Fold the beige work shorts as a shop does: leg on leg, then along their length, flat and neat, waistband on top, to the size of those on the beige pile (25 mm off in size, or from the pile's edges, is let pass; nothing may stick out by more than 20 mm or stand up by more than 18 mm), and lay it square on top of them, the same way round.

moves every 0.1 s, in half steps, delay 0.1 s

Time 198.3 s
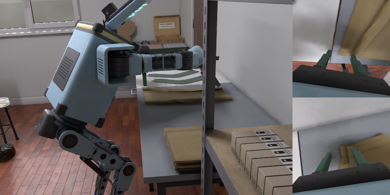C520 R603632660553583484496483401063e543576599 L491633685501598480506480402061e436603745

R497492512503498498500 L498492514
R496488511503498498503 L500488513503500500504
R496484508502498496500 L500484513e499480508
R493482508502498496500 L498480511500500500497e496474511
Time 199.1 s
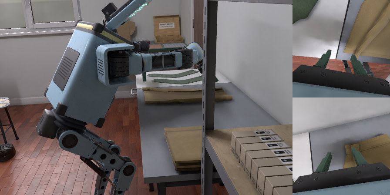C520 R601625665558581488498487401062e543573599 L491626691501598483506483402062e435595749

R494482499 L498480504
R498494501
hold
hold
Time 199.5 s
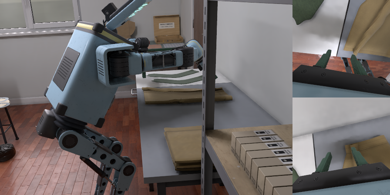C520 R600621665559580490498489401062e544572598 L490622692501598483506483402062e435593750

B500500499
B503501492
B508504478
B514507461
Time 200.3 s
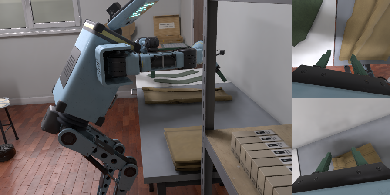C520 R612621644557580481483489402062e546571586 L508622687499598483491483402062e462593753

B524510433
B522509440
B518508450
L500500500 B513506464
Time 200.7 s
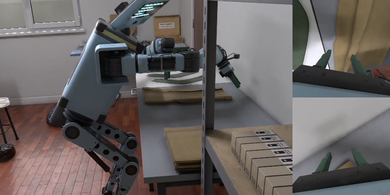C520 R623621614552580470464489407062e547572570 L529622677495598483472483406062e497593750

B507504479
hold
hold
hold
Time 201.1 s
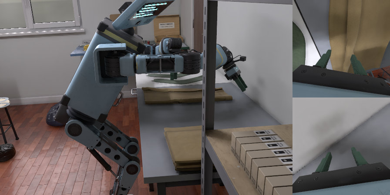C520 R625621602549580466457489410062e546572564 L537622672494598484465483408062e510593748

hold
hold
R497498500500496500500 L500500493503486500503e508488497
R494498499501492502500 L499500486504474502507e514478495
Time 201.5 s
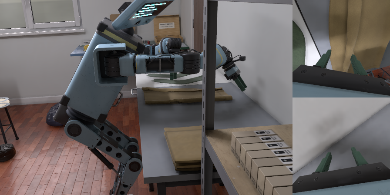C520 R625621603549580466457489410062e546572564 L536622672494598484465483408062e510593748

R494496499501492502500 L501500482506470501500e517482490
R494496499501490502500 L501500482506468501503
R494496499501488502500 L500500483506468501500
R494496499501488502500 L500500483504468502504
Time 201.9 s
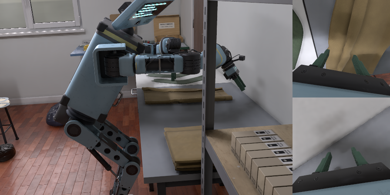C520 R623620603551581470463489408062e546571561 L536622669497599486486486402072e513590746

R493496500501488502500 L501500482504468502500
R493496500501488502500 L501500482506470501503e518490484
R492496499501486502500 L500500483506470501500e518484484
R490494500501484502500 L500502483504468499504e516482485
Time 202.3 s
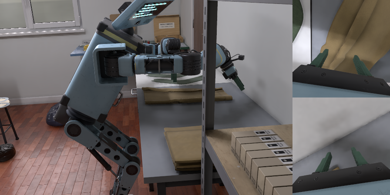C520 R622619603552582476472489405062e545571556 L536622665498599490509490401079e517589742

R492494499501484502500 L500502483504468499500e517486482
R491496502501484502500 L501500482504470502503e517492480
R490496500502484503500 L501502482504470502500e517486482
R490496500502482503500 L502502483506470501504e518474484
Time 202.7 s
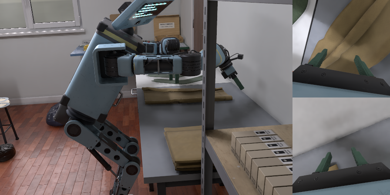C520 R620618603554582483484490402062e545570550 L536623661500600493533493406086e520586738

R492494499501482502500 L501502484506468501500
R491496502501482502500 L500500483506468501503
R491496502502482503500 L500502483504470502500
R490496500502480503500 L501502482504470502503e516486478
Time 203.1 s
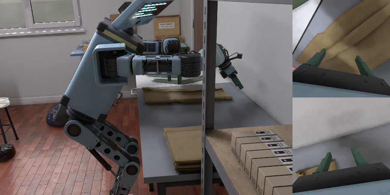C520 R618617603554584491497491400062e544570545 L536623658501600497554497416093e524583734

R490496500502480503500 L502502483504470502500e514484479
R490496503502480503500 L501502482503470500500
R491496502502478503500 L501504482502472499500
R490496503504478502500 L501508479500472500505
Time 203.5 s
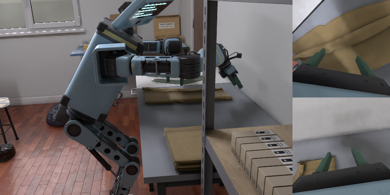C520 R616616603553585501512493401062e542570540 L537623654500600500572500430096e527581729

R490496500503478500500 L503508478500472500500
R491496502501478502500 L500510477500474500500
R491496502502478503500 L501512479500474500500
R492498503502478503500 L501514479500474500504
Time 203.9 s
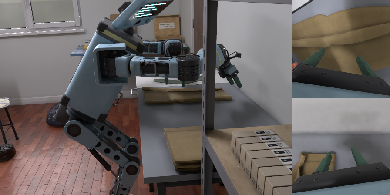C520 R614616603551585510527495404062e541570535 L537625650500600500583500445101e529583724

R493500500502478503500e495496486 L501514479500474500500
R492498503502476503500 L501514482499472498500
R492498503502476503500 L501514484499472498500
R494500502502478503500 L500516487500474500505
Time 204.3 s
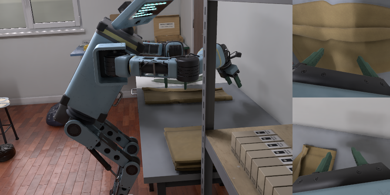C520 R613615604547586520543498410062e539570532 L537628645500600500593500462105e530585720

R494500502500478503500 L503514490500474500500
R494500502498478501500 L501514494500476500500
R494500505498480501500 L499514498500486500500
R495500504497480502500 L500514500
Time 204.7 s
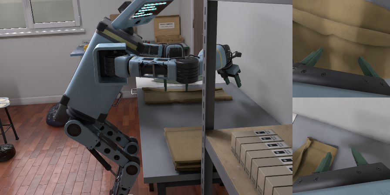C520 R611615605540587529560499420062e539571531 L538631642500600500599500484110e530587718

R495500504496480501500 L501514504
R494500505496480501500 L500516507500500500500
R494500505497482502500 L502516509
R495500506498482501500 L500514510
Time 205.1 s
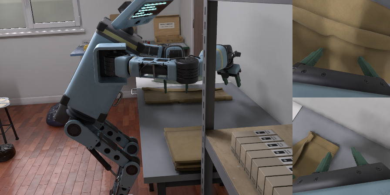C520 R610615605534588533571498430062e539572531 L538635643500600500599500486110e530589719

R495502506498480501500 L500508517
R495504504496480501500 L501504524
R495502504496482501500 L503500528
R495502506497482502500 L503500528
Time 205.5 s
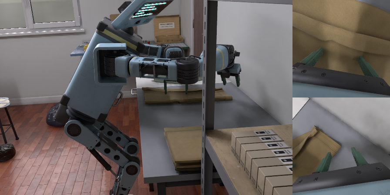C520 R609615607528589535581498441062e539572533 L538637647500600500599500486110e528590723

R495502506497482502500 L503500528
R496502508496482501500 L503500528
R496502508497482500500 L503500528
R496502505498482501504 L503500528
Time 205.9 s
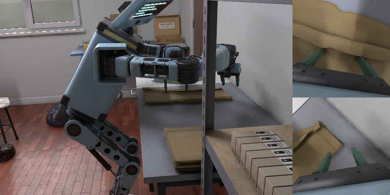C520 R607616608522590537588498453062e540572535 L539637653500600500599500486110e525589728

R496504505497482502500 L503500528
R496504508496482501500e505494514 L503500528
R496504508497484500497e506492511 L502500529
R496502505498484501500 L503500528
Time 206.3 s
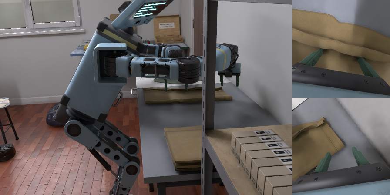C520 R607616610516591537594498466066e541572538 L539637659500600500599500486110e522589733

R498502507497484502500 L505500529
R498504507496484501500 L505500529
R498504507497486500500 L505500529
R498504507498486501500 L505500529
